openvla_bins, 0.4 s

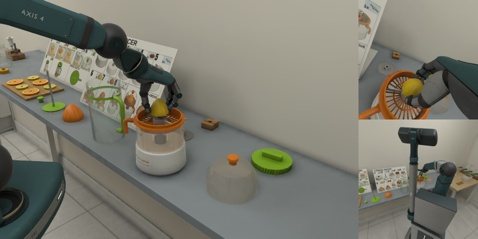R -52 -35 914, 0 81 58, 93 -21 30, 41, tips 16 16 125, 24 72 125, 6 72 126. Base. Camera 1398, -1 -90 -44

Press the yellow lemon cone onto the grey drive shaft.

128 136 132 128 128 128 71 128 128 128 128 128 128 128 128 128 128 128 128
